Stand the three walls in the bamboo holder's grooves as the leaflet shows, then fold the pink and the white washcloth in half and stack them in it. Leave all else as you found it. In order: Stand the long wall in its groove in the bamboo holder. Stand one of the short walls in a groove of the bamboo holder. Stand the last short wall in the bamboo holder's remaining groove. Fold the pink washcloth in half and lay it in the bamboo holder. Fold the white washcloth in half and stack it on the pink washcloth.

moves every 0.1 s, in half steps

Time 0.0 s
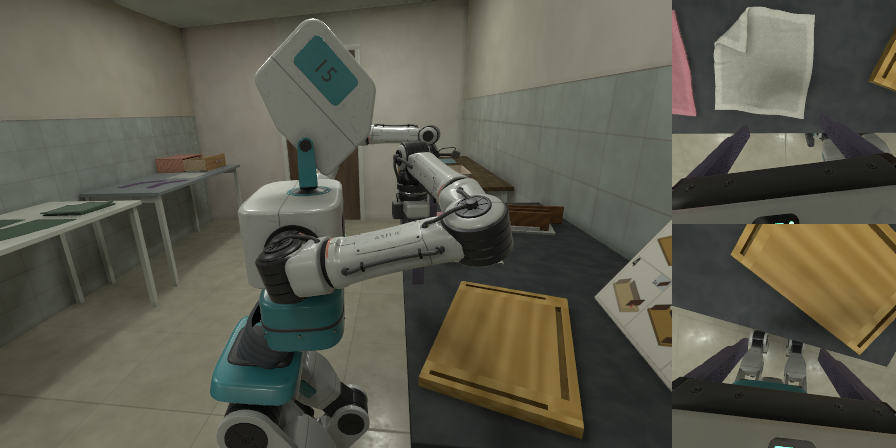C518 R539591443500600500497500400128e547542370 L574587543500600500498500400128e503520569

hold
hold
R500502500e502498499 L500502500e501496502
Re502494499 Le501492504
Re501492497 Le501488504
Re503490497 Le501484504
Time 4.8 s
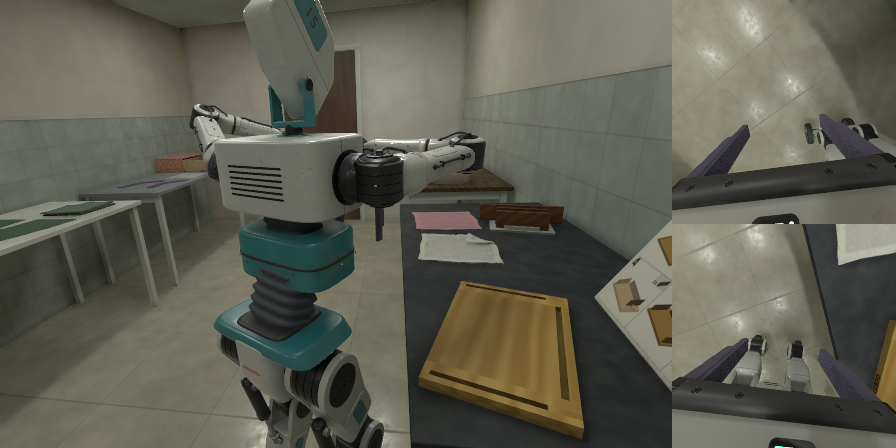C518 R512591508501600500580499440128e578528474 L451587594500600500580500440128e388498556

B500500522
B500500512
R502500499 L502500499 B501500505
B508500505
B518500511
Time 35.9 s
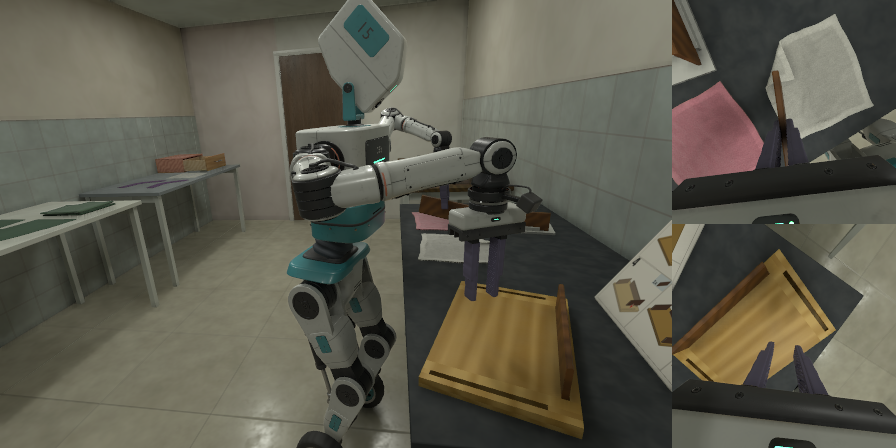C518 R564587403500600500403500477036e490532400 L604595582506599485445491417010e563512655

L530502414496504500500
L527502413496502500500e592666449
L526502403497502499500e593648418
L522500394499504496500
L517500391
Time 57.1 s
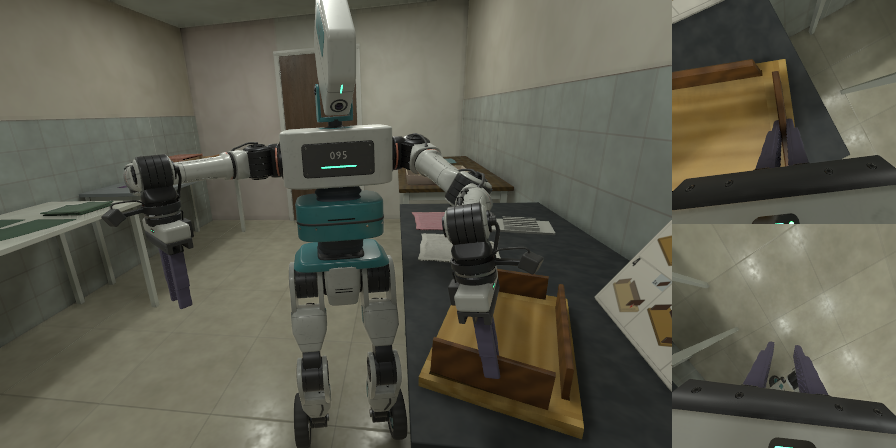C518 R414587412500600500432500573036e374532476 L560610376519598489451500413010e574548453

L498506501498500494500
L498510501496500495500
L498512501497500497500
L498510501499500498500
L498508501
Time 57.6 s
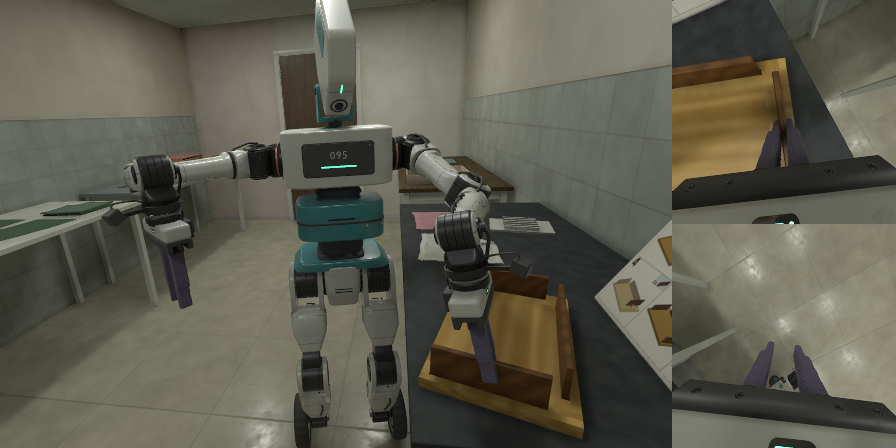C518 R414587412500600500432500573036e374532476 L560612376522597487451500413010e574550454

hold
hold
hold
L500504500500500500526
hold
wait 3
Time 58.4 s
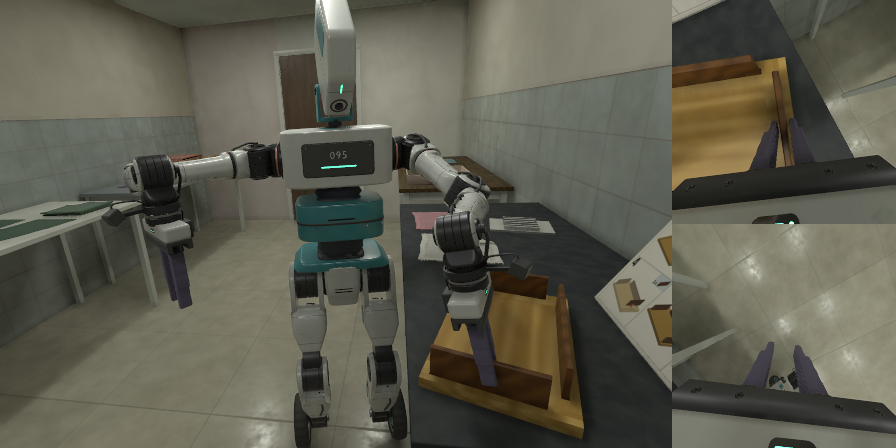C518 R414587412500600500432500573036e374532476 L560613376523597487451500413031e574550454

L500500500
hold
hold
hold
R500500500500500500509 L500492500500500500509
L500482500
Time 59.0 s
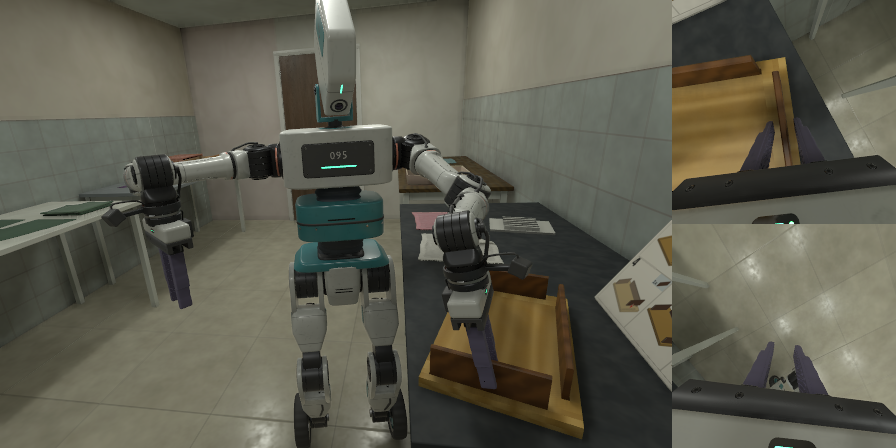C518 R414587412500600500432500573036e374532476 L559612376523597487451500413036e574550454

L500466500e508478497
R502500499 L500456500
R506500500500502500500 L502446499501504502500
R511502500502504499500 L503444501503510501500
R520502501501504497500 L505450502503516501500
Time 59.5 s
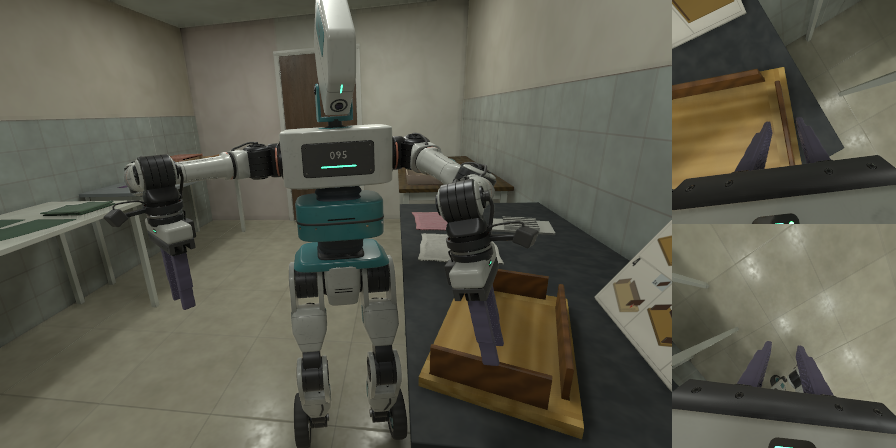C518 R415588412500600500433500575045e375532475 L560599376521597487446500416045e576544453

R529502502501508497500 L507462502501520504500
R539502501503510497500 L511478502501526504500
R545504500503512497500 L512492504503532503500
R548504502503512497500 L511500502506534504500
R549504501502512495500 L511500502506534504500
